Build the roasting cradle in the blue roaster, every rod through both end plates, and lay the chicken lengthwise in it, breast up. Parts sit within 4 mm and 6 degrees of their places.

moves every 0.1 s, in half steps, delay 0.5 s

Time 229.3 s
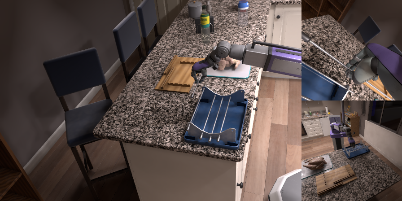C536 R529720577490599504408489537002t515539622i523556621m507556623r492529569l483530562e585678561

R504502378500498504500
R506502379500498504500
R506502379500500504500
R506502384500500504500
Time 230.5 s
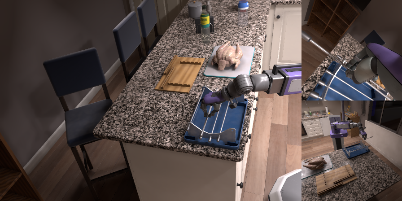C536 R531721509481598508409480536002t515539622i523556621m507556623r492529569l483530562e592682504

hold
hold
R503498504
R502498505i500498499m499495498r499501498
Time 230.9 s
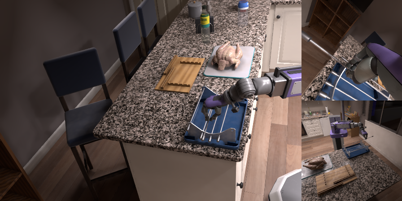C536 R531721504480598507409479535002t515539622i523556621m507556623r492529569l483530562e592682501

hold
hold
hold
Rm500497499r500500498 B498497500
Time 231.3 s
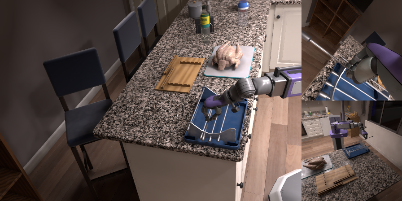C536 R531721504480598507409479535002t515539622i523556621m507556623r492529569l483530562e592682501

B494486500
B488472500
B482458500
B478449500
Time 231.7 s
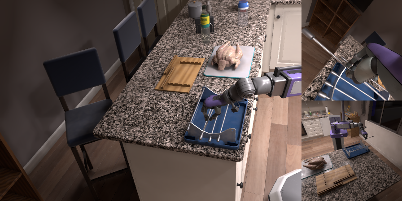C536 R531721505480598507409479535002t516539622i524557621m506555623r492530569l483531561e592682501

B477446500
B478447500
B480453501
B484463501
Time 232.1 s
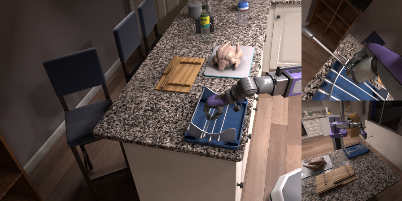C536 R538722508481598507409479535003t516539622i524556621m507556623r492529568l483530561e602682506

B490477500
hold
hold
hold
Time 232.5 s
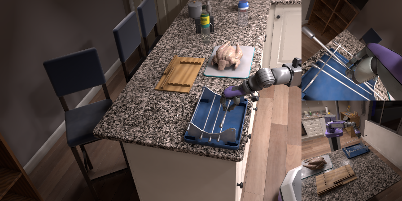C536 R557721518480598507409479535003t516539622i524556621m507556623r492529568l483530561e617682515

hold
hold
hold
hold
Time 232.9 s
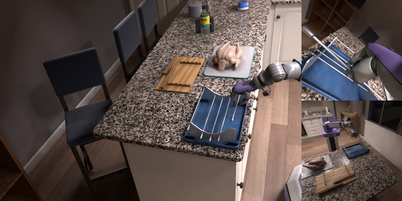C536 R567721524480598507409479535003t516539622i524556621m507556623r492529568l483530561e628682520

R496498487
R488500467
R477502439503500499500
R470504419505500498500
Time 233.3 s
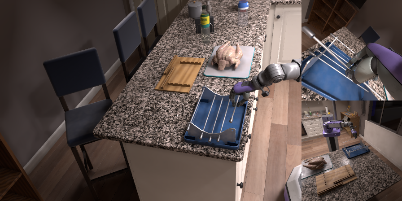C536 R566721524480598507409479535003t516539622i524556621m507556623r492529568l483530561e627682520

R464504405
R460504398503498499500
R459504396503498499500
R459504396504498497500
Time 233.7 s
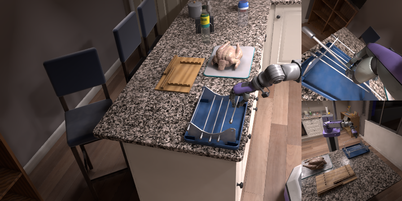C536 R565722520480598507409479535003t516539622i524556621m507556623r492529568l483530561e625682515

R459504396505500498500
R461504397
R462504395503500499500
R461504397504498497500
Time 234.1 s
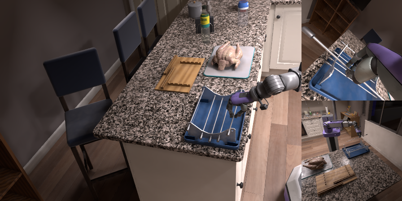C536 R558723501481598510408479534003t516539622i524556621m507556623r492529568l483530561e616683497

R459504396505498498500
R459504396
R459504396503500499500
R458504398503498499500
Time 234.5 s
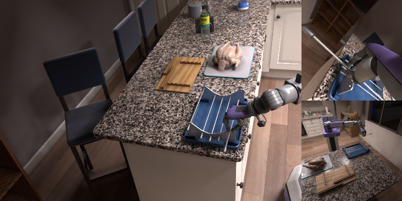C536 R551724483483598513408479534003t516539622i524556621m507556623r492529568l483530561e609683482

R462508399504498497500
R465516410503498499500
R478536442503500499500
R490554475
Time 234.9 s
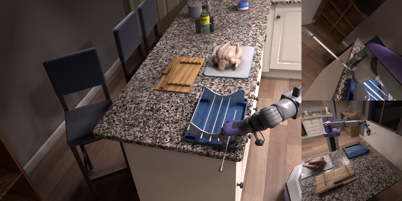C536 R543725462484597516408479532003t516539622i524556621m507556623r492529568l483530561e599684463

R502556501
R505546512
R505524512
hold
